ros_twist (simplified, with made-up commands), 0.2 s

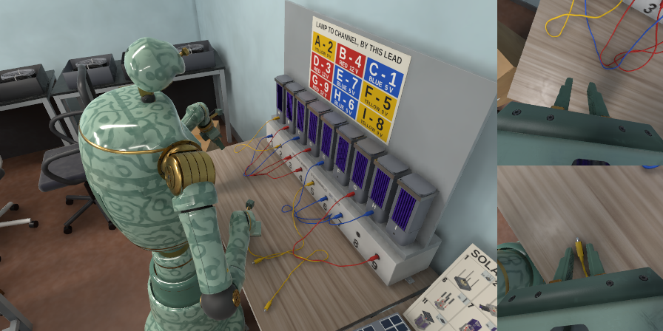R 252 -131 22, 27 42 -87, 83 -56 -1, 24. L 365 275 156, 38 0 -93, 0 -100 0, 28. Base. Camera -108 -829 981, 38 68 -63, 85 -53 -6

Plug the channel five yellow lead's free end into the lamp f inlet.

right_twist: {linear: {x: 0.002, y: 0.002, z: -0.029}, angular: {x: 0.00, y: 0.00, z: 0.00}}
right_gripper: {position: 0.024}
left_twist: {linear: {x: 0.000, y: 0.000, z: 0.000}, angular: {x: 0.00, y: 0.00, z: 0.00}}
left_gripper: {position: 0.028}
cmd_vel: {linear: {x: 0.000, y: 0.000}, angular: {z: 0.00}}
